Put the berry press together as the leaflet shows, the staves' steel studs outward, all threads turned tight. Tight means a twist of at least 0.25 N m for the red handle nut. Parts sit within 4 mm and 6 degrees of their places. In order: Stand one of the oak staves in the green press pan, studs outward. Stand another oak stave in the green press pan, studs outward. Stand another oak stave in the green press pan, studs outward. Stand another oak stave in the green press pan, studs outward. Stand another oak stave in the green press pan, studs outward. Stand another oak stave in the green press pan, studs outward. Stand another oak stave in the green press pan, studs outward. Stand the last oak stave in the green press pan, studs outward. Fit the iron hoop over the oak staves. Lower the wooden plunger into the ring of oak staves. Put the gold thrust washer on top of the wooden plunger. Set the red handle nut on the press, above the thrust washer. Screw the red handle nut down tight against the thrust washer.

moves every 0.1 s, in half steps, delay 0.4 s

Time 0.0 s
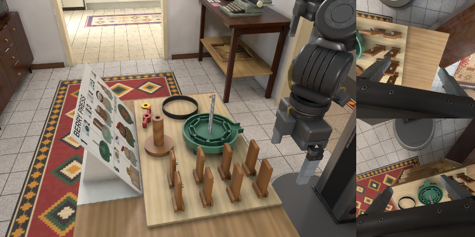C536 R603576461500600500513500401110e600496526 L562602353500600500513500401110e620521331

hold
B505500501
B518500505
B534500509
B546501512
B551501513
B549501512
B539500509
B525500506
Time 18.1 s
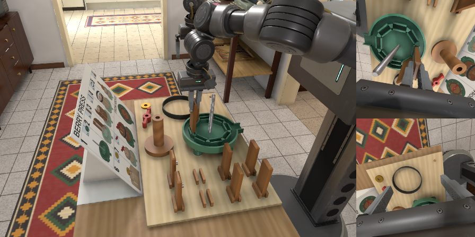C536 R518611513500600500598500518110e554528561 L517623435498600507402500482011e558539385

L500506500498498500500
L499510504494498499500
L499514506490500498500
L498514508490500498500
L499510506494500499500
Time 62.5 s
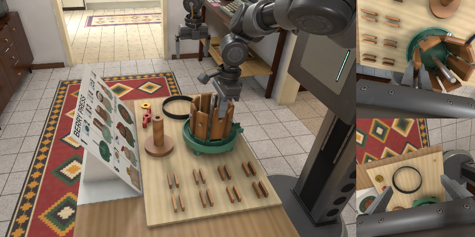C536 R518611513500600500598500518110e554528561 L537622424494600499481500598011e566524375

L502504500
L504502501
L502506500501500496500
L496510499501500494500
L492514498502500492500
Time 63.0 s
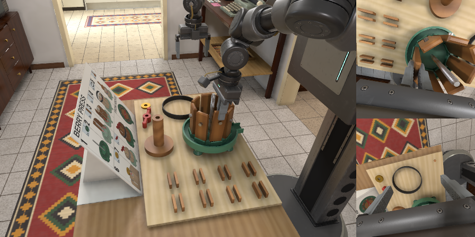C536 R518611513500600500598500518110e554528561 L537625424493600499482499598011e565526374

L492514498502500492500
L494512499501500494500
L496506499
L500502500
L500502500500500500500
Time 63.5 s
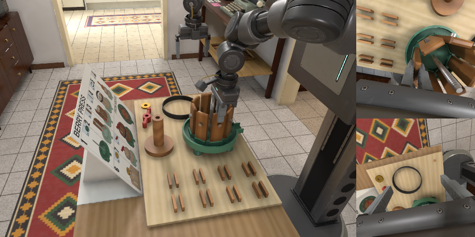C536 R518611513500600500598500518110e554528561 L537628424497600500482500598011e564528374

hold
hold
L500502500500500500513
hold
hold
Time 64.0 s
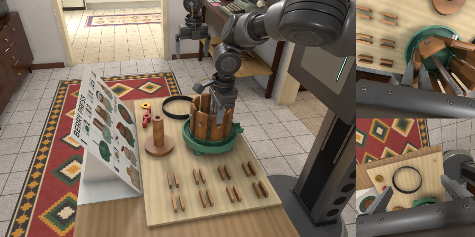C536 R518611513500600500598500518110e554528561 L536629424500600500482500598011e563530375

hold
R500500498500500500460 L500496498
R505500487500500500460 L500482498
R511502472500500500460 L500464498
R515518463500500500460 L501444494
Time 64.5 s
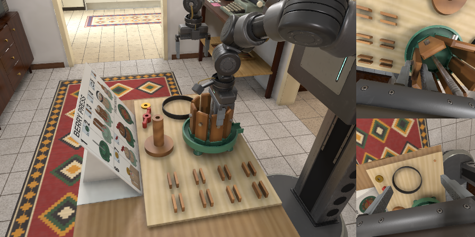C536 R518611513500600500598500518110e554528561 L536629424500600500482500598024e563530375

R516540459500500500460 L504434484
R514572460500500500460e468530471 L510450453e532462461
R514596460500500500466e460544470 L516476419e533474432
R514608460e457558467 L518494393e535488410
R513608462e457564465 L520500377e539494400
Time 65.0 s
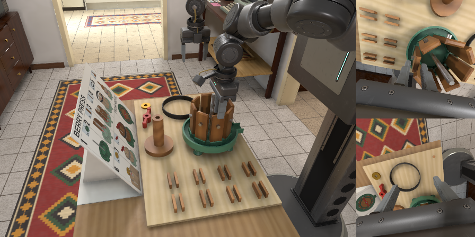C536 R521614507500600500598500518072e552529558 L536620423499600500482499598024e566525373

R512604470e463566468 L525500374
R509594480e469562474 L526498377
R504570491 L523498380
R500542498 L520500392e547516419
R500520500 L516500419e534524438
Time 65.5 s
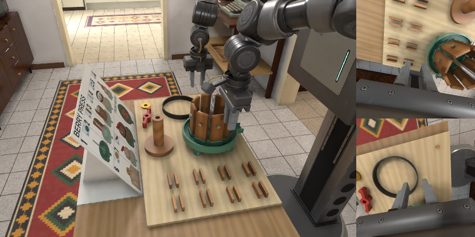C536 R524640497501600501598499518031e541541549 L541615397500600501482499598024e575519354

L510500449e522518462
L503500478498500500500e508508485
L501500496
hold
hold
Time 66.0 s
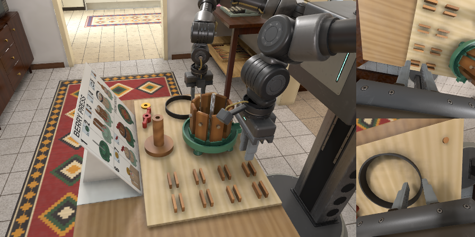C536 R525654495500600500598500518031e536552545 L546615370500600501482499598024e588522331

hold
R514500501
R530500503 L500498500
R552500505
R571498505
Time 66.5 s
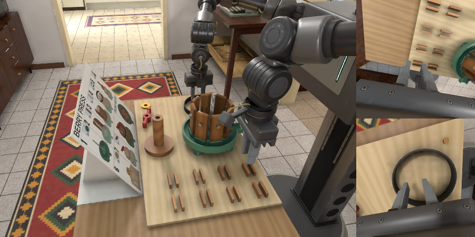C536 R525654495500600500598500518031e537552545 L546615368500600500482500598024e589523329

R577498505
R575500506e500496498
R559500504
R539500501
R520500501
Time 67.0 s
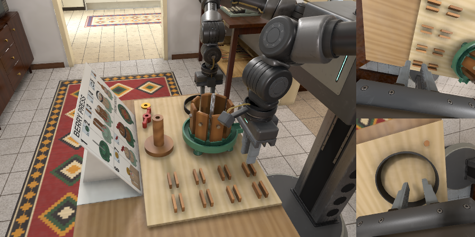C536 R537654496500600500598500518031e537553547 L546615368500600500482500598024e589523329

R506500501
hold
hold
R502516500
R502532500
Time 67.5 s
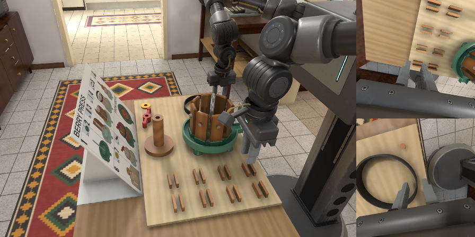C536 R549654497500600500598500518031e537552547 L546615368500600500482500598024e589523329

R502530500
R500518500500500502470
R500508500
R500502500
hold
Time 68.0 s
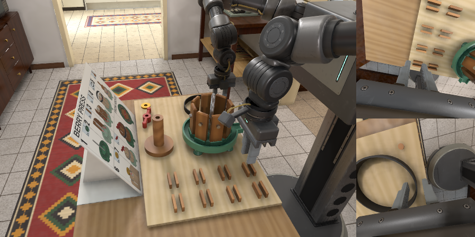C536 R549658497500600500598500518031e536555546 L546615368500600500482500598024e589523329

hold
hold
R500498500
R500486500
R500466500
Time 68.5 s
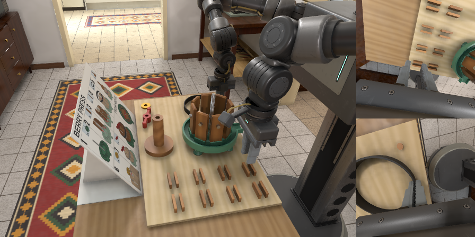C536 R549660497500600500598500518003e536557546 L546615368500600500482500598024e589523329

R498436500500500500500
R500406498e526418511
R501388496e536402511
R502384490e541404510
R500384475e540410497
R501388461e538414480
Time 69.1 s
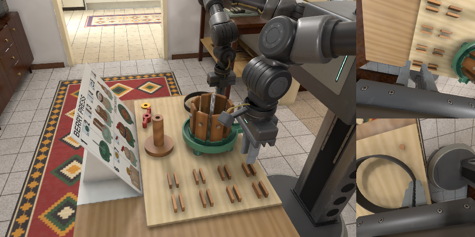C536 R549653497501600500598499518003e537552547 L546615368500600500482500598024e589523329

R502398443e530422462
R504406427e524430446
R505420413e518440428
R505436402e510454416
R504460392e502470402
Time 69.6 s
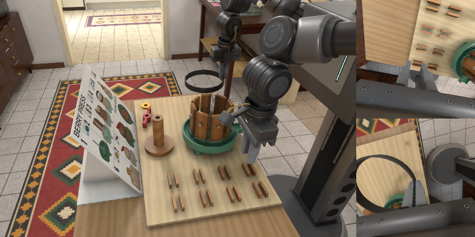C536 R549622492501600500598499518003e547527547 L546615369500600500482500598024e589523329

R505482386e496484392 L500500500
R506502390e491498393
R505516402e491510403
R504536427e486522422
R501550455e483532444
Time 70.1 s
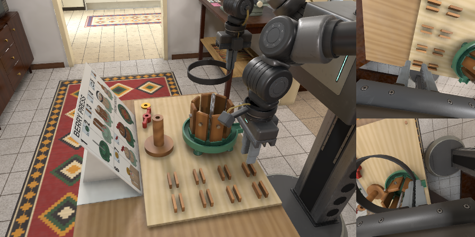C536 R550603468501600501598499518003e551513527 L546615368500600500482500598024e589523329

R500546475e484530463
R499534485e489522477
R502518492
R500504498
hold
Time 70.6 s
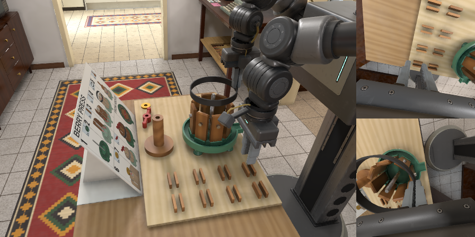C536 R552610445501600501598499518003e548516503 L546615368500600500482500598024e589523329

hold
hold
hold
hold
R501498502
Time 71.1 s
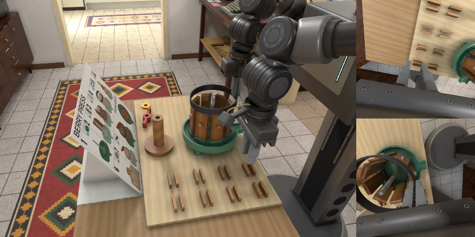C536 R552615443501600500598499518003e546520500 L546615368500600500482500598024e589523329

hold
R500498502499500504500
hold
hold
R500506498
R499514498502500500500
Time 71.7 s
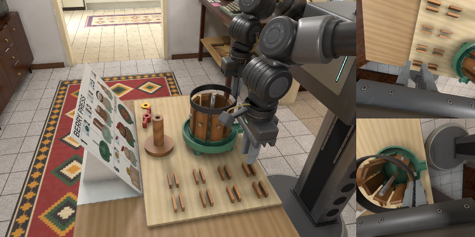C536 R552615443500600500598499518003e546520500 L546615368500600500482500598024e589523329

R499520498502500499500
R498520500501500494500
R498518500502500492500
R498516500502500492500
hold
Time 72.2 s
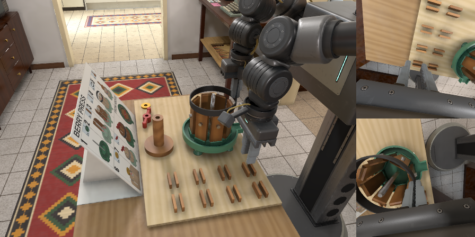C536 R552617443500600501598500518003e546521499 L546615368500600500482500598024e589523329

hold
hold
R500500500500500500513
hold
hold
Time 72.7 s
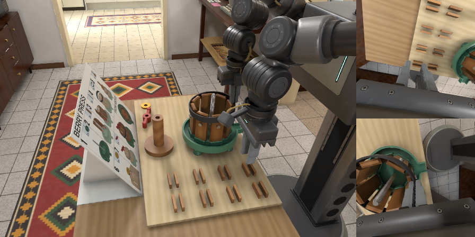C536 R551621443507600502598493518003e543525498 L546615368500600500482500598024e589523329

hold
R502500500500500500500
hold
R500498502
R500484502
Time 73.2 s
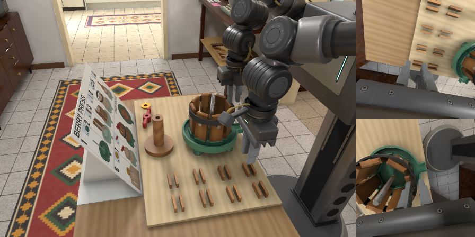C536 R551621443507600502598493518016e543525498 L546615368500600500482500598024e589523329

R500470500
R500462500
R502464500
R500478500
hold
R500500500
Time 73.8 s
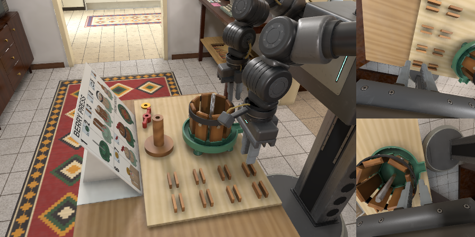C536 R551618443507600502598493518016e544523499 L546615368500600500482500598024e589523329

hold
B500500501
B500500511
B500500528
R501500496 L503500497 B500500545
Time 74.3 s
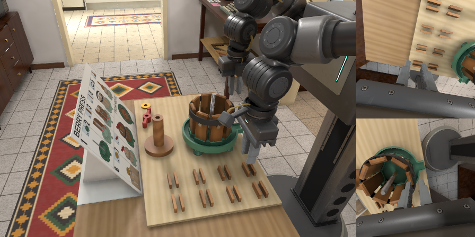C536 R551613443507600502598493518016e545520500 L546615368500600500482500598024e589523329

B500500552
B500500548
B500500534
B500500515
R497500507 L495498507
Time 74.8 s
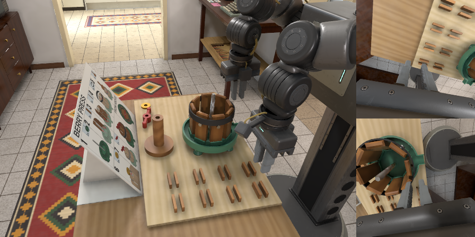C536 R552613433507600503596493528016e542521492 L555615359500600500472500596024e599523324

hold
hold
hold
hold
hold
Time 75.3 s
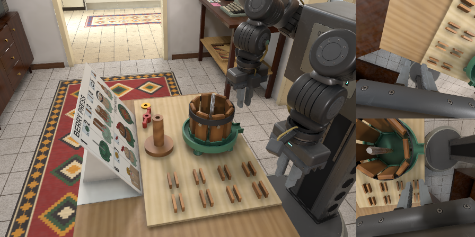C536 R555613425506600504593493535016e539521480 L563615351500600500464500593024e613523319

hold
R484500502500502500500
R464500502
R432500505499506502500
R405500506499508502540
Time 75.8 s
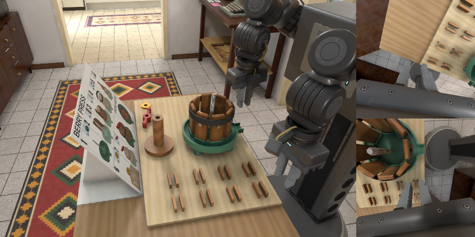C536 R555613425506600504593493535016e539521480 L563615351500600500465500594024e612523320

R387500509499510502540
R378502509499510502540e493508506
R379506507498510504540
R379510507498510504500
R380524508500510504500
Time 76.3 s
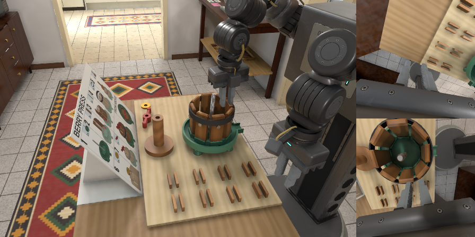C536 R538613426506600503595493531018e537522483 L563615351500600500465500594024e612523320

R381536506500508504500
R390546506499506502500
R405546506499504502500
R430536504e489562465
R456524500499502502500e492552473
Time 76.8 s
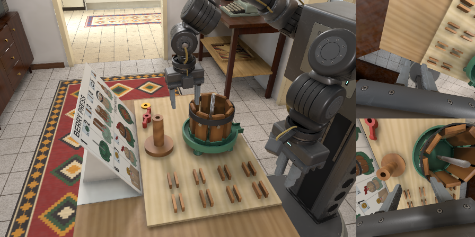C536 R505617429505600502597495522066e534528481 L563615351500600500465500594024e612523320

R480512500499502502500
hold
hold
hold
R500512500
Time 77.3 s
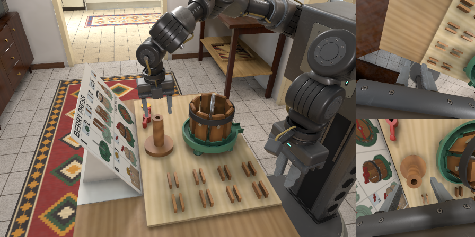C536 R486626430504600501598495519066e531543471 L563615351500600500465500594024e612523320

R500526500
R503544499499500502500
R503554499
R502544501499502502500
R500524500499502502460
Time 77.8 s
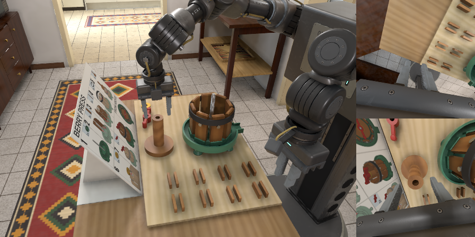C536 R486628430504600501598496519066e531545471 L563615351500600500465500594024e612523320

R501508498499500502460
R501502498500498500460
R500500500500500500460
R500500500500500500460
R502500501500500500490
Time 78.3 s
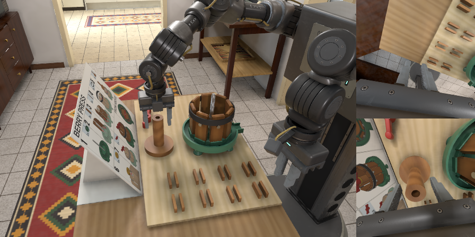C536 R486638430502600500598498518066e528551473 L563615351500600500465500594024e612523320

R502498501501500498490
R502484501501500498490
R502462501
R500428500
R504400502
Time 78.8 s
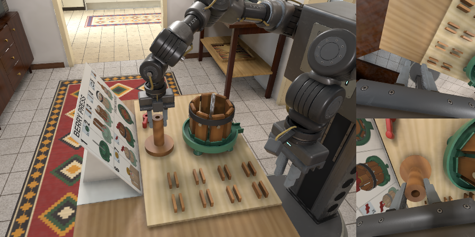C536 R486638430501600500598499518037e528551473 L563615351500600500465500594024e612523320

R514384502
R526378505
R544384509
R562392514e535406540
R573400517e542404547
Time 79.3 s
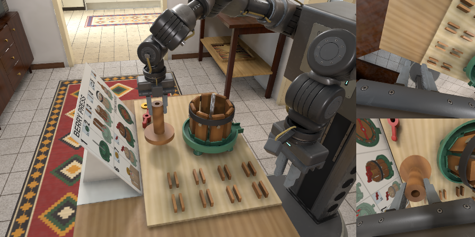C536 R487621430502600501598498518037e531543472 L563615351500600500465500594024e612523320

R581404521e549406552
R595428523e539426561
R608454524e526448570
R609480525e520462568
R603498524e518468558
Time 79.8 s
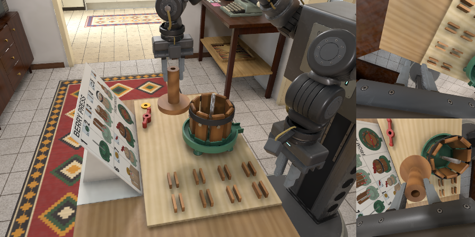C536 R501592433502600501598498518037e540519480 L563615351500600500465500594024e612523320

R577506519e509482539
R550508511
R524506504
hold
hold
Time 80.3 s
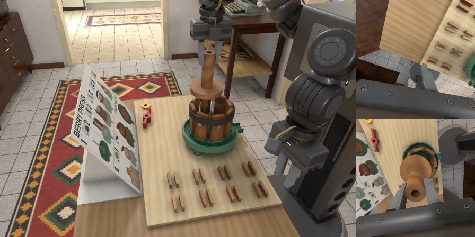C536 R528584439501600501598499518037e547505497 L563615351500600500465500594024e612523320

hold
R501498498
R502500496497500501500
R502506496
R500514500
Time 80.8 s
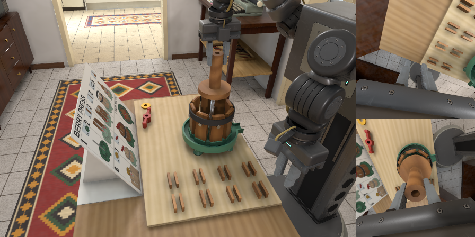C536 R533585440502600501598498518037e547505501 L563615351500600500465500594024e612523320

R500518500
R502520501
R502528501
R502540501
R500560500
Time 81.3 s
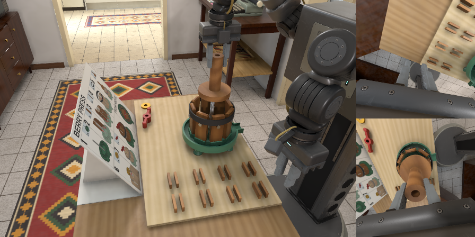C536 R533587439502600500598498518037e546506501 L563615351500600500465500594024e612523320

R500580500e468540488
R500590500e467546485
R502590501e466550483
R502582501e468550484
R502572501e474544484
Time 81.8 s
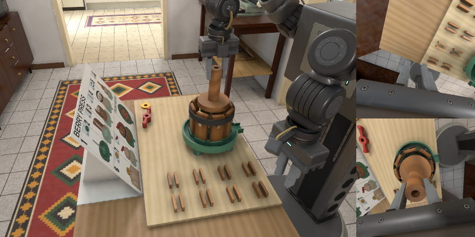C536 R533599439502600500598499518037e541511500 L563615351500600500465500594024e612523320

R502556501
R500540500
R500530500
R502524501
R502514501
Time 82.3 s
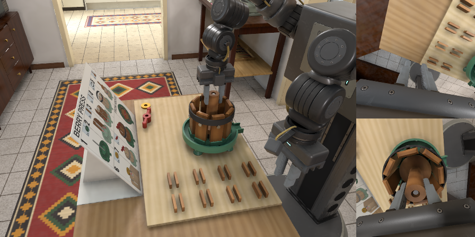C536 R533622439501600500598499518037e533524496 L563615351500600500465500594024e612523320

hold
hold
R500502500501500498540
R500502500501500498540
R500502500501500498540
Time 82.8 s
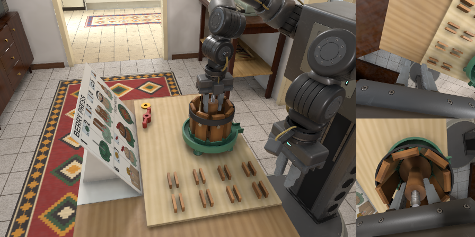C536 R533628439501600499598499518037e530529495 L563615351500600500465500594024e612523320

R500500500500500500540
R500500500500500500530
hold
hold
hold
hold
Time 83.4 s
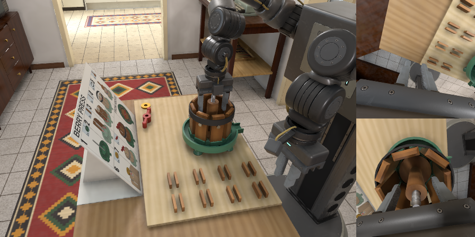C536 R533629439502600500598499518079e530530494 L563615351500600500465500594024e612523320

R502498501
hold
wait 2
R500484500500500500471
R500464500
R500434500
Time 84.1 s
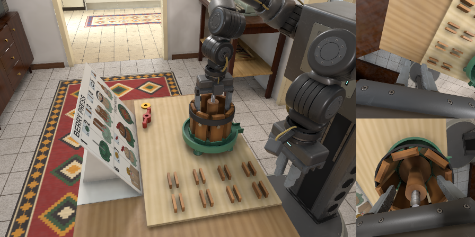C536 R533628439502600500598498518095e530530494 L563615351500600500465500594024e612523320

R499412502e531444518
R489418510e531446523
R475440522
R450468543
R426490563
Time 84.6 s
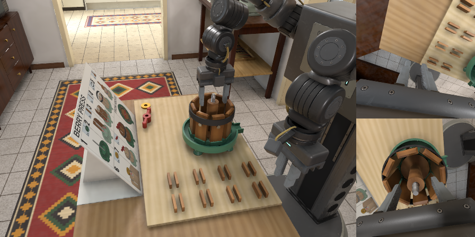C536 R533618439502600500598498518066e532525496 L563615351500600500465500594024e612523320

R415500574
R408500579501500503500e498506549
R408506579
R410514578e484530541
R415534574e476544535
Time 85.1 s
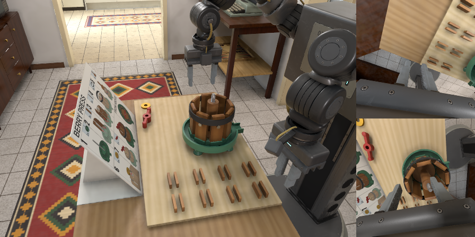C536 R520607450502600500598498518066e536518506 L563615351500600500465500594024e612523320

R416552572e474550528
R422570566e470564524
R431582561e470570519
R436588555501498503500e469576515
R434588554e472578509
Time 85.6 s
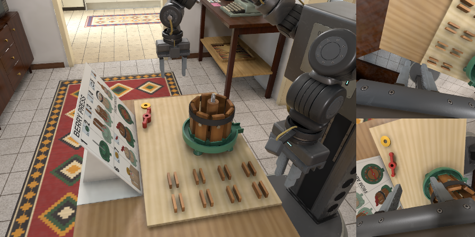C536 R497612471501600500598499518066e533524518 L563615351500600500465500594024e612523320

R434588554e474582504
R436590555e477582497
R448590543e482582492
R463586529
R481568513
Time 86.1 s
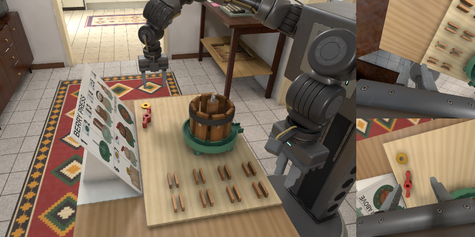C536 R478634487501600500598499519066e525543523 L563615351500600500465500594024e612523320

R495544502
R501522498
hold
hold
hold
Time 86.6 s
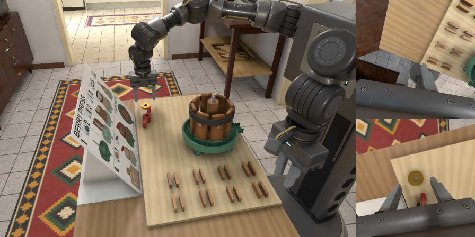C536 R468655496501600500598499519066e520562520 L563615351500600500465500594024e612523320

R501516498
R500532500
R502530501500502500500
R500518500500502500460
R500508500499500502460
R500502500499500502460
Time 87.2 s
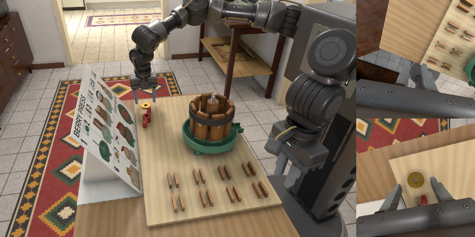C536 R468658496500600500598500519066e520565520 L563615351500600500465500594024e612523320

R500500500500500500460
R500500500500500500460
R500500500500500500490
R500498500500500500490
R500482500500500500490
